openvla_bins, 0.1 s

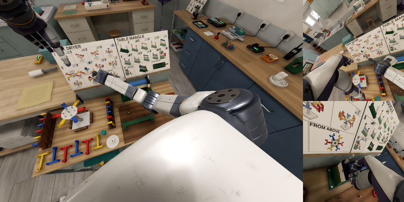R -238 -114 792, 0 54 84, 45 -75 48, 10, tips 15 34 124, 24 61 125, 6 59 125, -10 43 56, -22 42 51. L -317 -165 360, 0 54 84, 63 66 -42, 96, tips 15 12 123, 21 -106 124, 4 -106 125, -13 -107 122, -28 -104 102. Base. Head -39 57. Camera 782, 0 -54 -84

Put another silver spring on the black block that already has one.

128 128 128 128 128 128 75 128 126 128 128 129 128 128 129 128 128 126 129 128 127 130 128 128 128 128 128 128 255 128 128 128 128 128 128 128 128 128 128 128 128 128 128 128 128 128 128 128 128
